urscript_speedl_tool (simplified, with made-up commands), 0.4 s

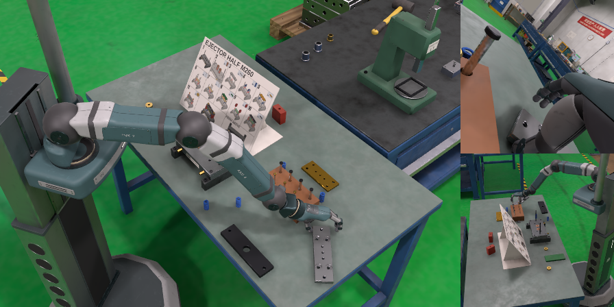R 293 1383 982, 30 95 -2, 95 -30 -6, 70, tips 17 5 124, 24 89 126, 6 89 125. Base. Camera 1411, 0 72 69, 100 1 0

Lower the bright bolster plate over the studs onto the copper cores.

speedl(in_tool([0.009, 0.032, -0.004, 0.01, 0.00, -0.01]), a=5)
rq_move(79)
set_thumb([-0.002, 0.000, 0.002])
set_index([0.000, 0.000, 0.000])
set_middle([0.000, 0.000, 0.000])
set_base([0.000, 0.000, 0.000])
